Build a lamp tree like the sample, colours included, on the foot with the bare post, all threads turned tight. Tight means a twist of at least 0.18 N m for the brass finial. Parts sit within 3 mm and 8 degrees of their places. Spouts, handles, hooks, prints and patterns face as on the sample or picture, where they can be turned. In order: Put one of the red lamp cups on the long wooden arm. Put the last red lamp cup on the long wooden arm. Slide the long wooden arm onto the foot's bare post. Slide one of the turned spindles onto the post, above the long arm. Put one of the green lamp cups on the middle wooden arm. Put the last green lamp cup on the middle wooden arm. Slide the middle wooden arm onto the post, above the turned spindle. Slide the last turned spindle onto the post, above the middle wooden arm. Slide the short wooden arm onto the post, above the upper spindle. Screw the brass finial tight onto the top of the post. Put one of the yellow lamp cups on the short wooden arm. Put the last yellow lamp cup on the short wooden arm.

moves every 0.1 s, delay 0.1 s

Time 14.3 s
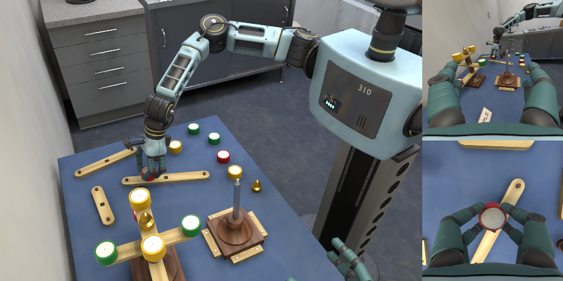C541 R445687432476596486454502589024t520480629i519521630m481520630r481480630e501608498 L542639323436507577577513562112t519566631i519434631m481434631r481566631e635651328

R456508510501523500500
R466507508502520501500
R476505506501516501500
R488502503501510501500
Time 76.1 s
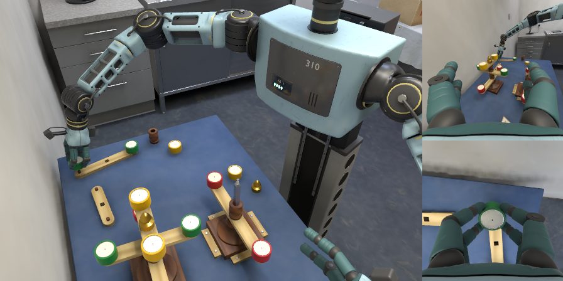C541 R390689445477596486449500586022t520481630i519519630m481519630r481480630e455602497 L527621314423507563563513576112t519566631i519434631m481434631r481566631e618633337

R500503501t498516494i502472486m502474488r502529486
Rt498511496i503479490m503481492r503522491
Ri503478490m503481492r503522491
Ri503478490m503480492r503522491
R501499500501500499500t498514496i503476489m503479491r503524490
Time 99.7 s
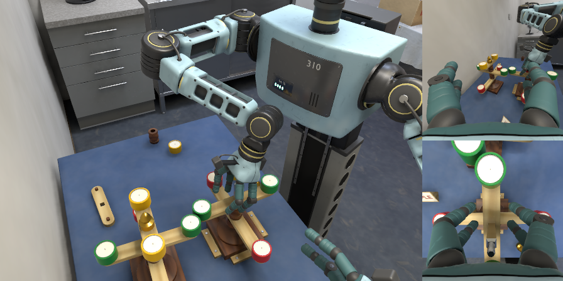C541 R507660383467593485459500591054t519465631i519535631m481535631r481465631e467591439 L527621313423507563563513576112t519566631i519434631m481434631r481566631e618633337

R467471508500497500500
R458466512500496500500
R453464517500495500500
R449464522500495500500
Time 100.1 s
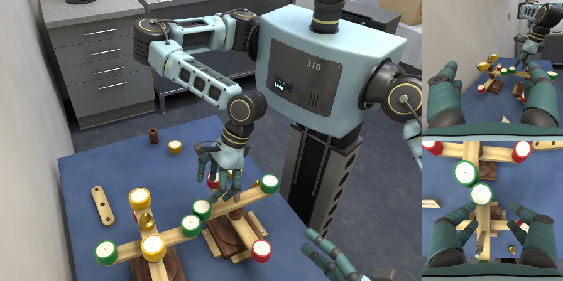C541 R495650386468593484456500590054t519465631i519535631m481535631r481465631e460586452 L527621313423507563563513576112t519566631i519434631m481434631r481566631e618633337

R448466527500495501500
R449470532500495501500
R450474536501495501500
R451479541501496500500e496499564
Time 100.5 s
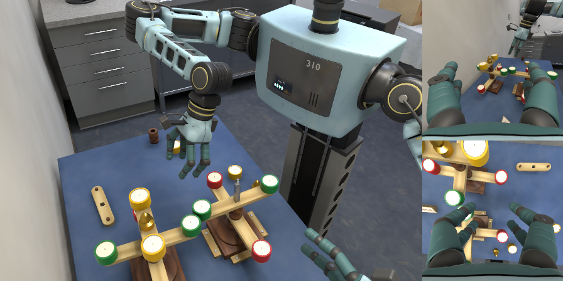C541 R477638395469593481450501586054t519465631i519535631m481535631r481465631e454583474 L527621313423507563563513576112t519566631i519434631m481434631r481566631e618633337

R452483545501496500500e501502566
R456489550500496500500
R459495553500495500500
R464502557501495500500
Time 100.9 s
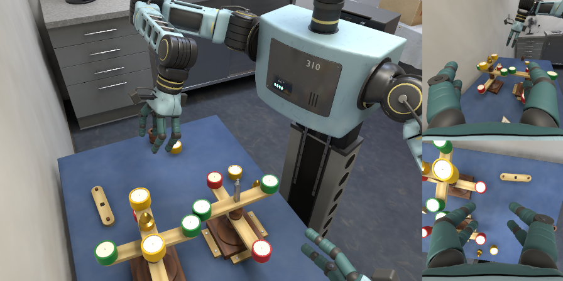C541 R460633411470593479445501583054t519465631i519535631m481535631r481465631e456586499 L527621313423507563563513576112t519566631i519434631m481434631r481566631e618633337

R468508559501495501500
R473515561501496501500
R478520561501496500500
R483524561501496500500
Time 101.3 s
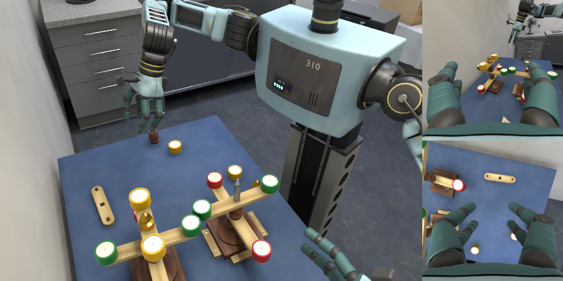C541 R449636431471593477440501580054t519465631i519535631m481535631r481465631e467594523 L527621314423507563563513576112t519566631i519434631m481434631r481566631e618633337

R487527560501495500500
R491531559501495500500e554520544
R495534558501495500500e557518538
R499537557501496500500e560516533
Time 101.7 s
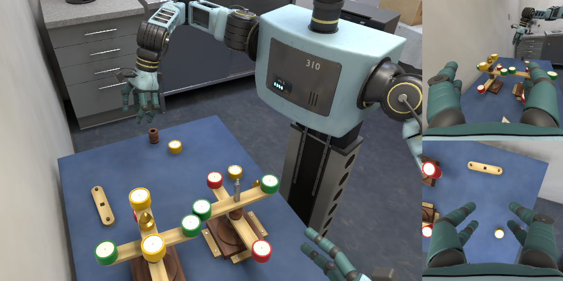C541 R445646452473593476435501576054t519465631i519535631m481535631r481465631e486601540 L527621314423507563563513576112t519566631i519434631m481434631r481566631e618633337

R502538555501496500500e559511526
R504540553501495500500
R506542552501495500500
R509544550501495500500
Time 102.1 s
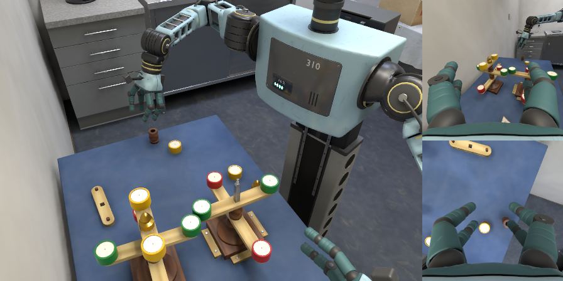C541 R445660471474593475430500572054t519465631i519535631m481535631r481465631e507604547 L527621314423507563563513576112t519566631i519434631m481434631r481566631e618633337

R510545548500496500500e541498506
R510542542500495500500e529495503
R509538535500495500500e516488502
R507530525501495500500e500480501
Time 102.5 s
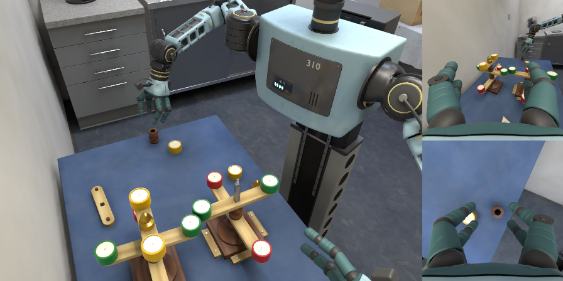C541 R449675487476593473426501568054t519465631i519535631m481535631r481465631e519602549 L527621314423507563563513576112t519566631i519434631m481434631r481566631e617633337

R505522516501496500500e493480501
R503513508e492487500
hold
R501501501
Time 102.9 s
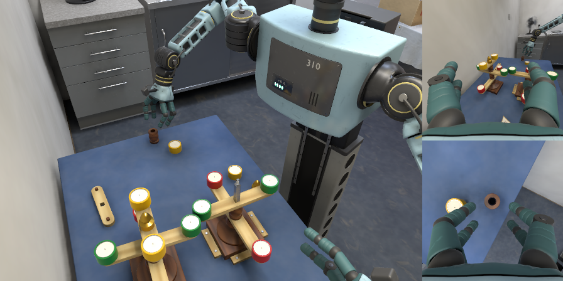C541 R450683493477593473423500564054t519465631i519535631m481535631r481465631e517597549 L527621314423507563563513576112t519566631i519434631m481434631r481566631e617633337

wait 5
R501499500
hold
hold
R500500500
hold
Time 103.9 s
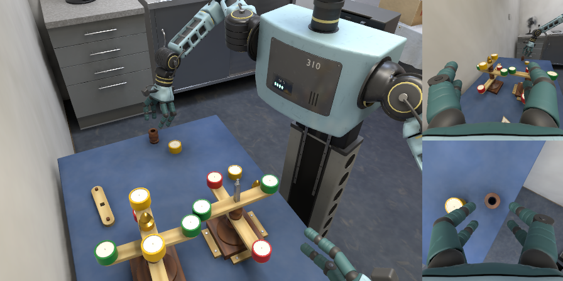C541 R450683492477594473423500564054t519465631i519535631m481535631r481465631e517596549 L527621314423507563563513576112t519566631i519434631m481434631r481566631e617633337

R500501500t500504500i500496500m500496500r500504500
R500506499499499500500t500508498i500489498m500489498r500511498
R499513498t500504500i500497500m500496500r500504500
R499518498t500509498i500486497m500486497r500514497
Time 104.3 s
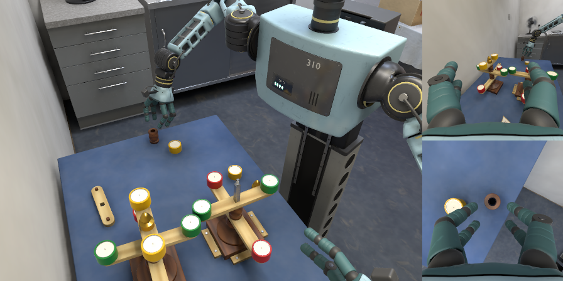C541 R450685492478593472423501564042t519471630i519528630m481529631r481471631e515597549 L527621314423507563563513576112t519566631i519434631m481434631r481566631e617633337

R499520498500500501500t500498501i500503501m500502501r500498501
R499519498
R499517498m500507501e490508498
R499513499500500500500r500496500
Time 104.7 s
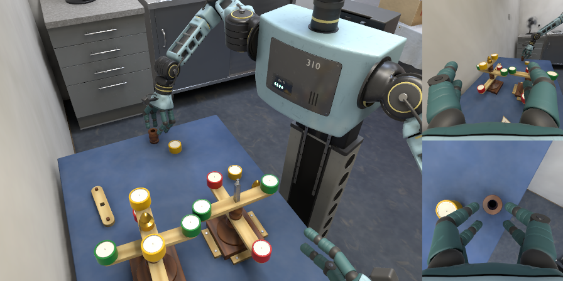C541 R449692491477593472423500564044t519469631i519530631m481529631r481471631e510599548 L527621314423507563563513576112t519566631i519434631m481434631r481566631e617633337

R500509499i500501500
R500505500
hold
hold
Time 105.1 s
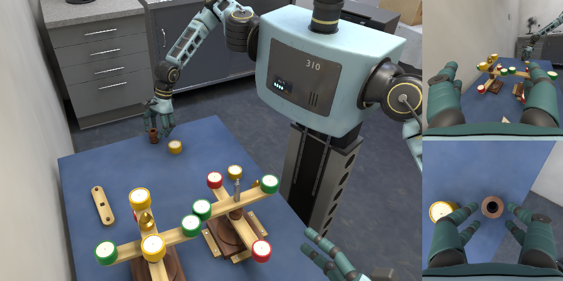C541 R449695491477593472423500564046t519469631i519531631m481531631r481469631e509600548 L527621314423507563563513576112t519566631i519434631m481434631r481566631e617633337

hold
Rt500506500i500494500m500494500r500506500
Rt500512500i500488500m500488500r500512500
Rt500512500i500488500m500488500r500512500
Rt500505499i500493499m500493499r500507499
Rt500513495i500479492m500481493r500519493
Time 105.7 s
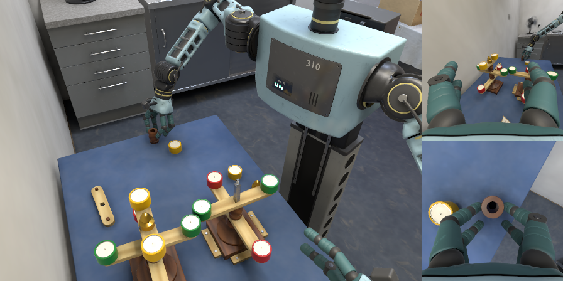C541 R449695491477593472423500564030t519477632i519524632m481521631r481479631e509600548 L527621314423507563563513576112t519566631i519434631m481434631r481566631e617633337

Rt500524489i500463481m500468483r500532483
R501499500t500526488i500461478m500468481r500532481
R501495499t500527488i500460478m500479487r500521487
R500490497t500524490i500463481m500483491r500517491
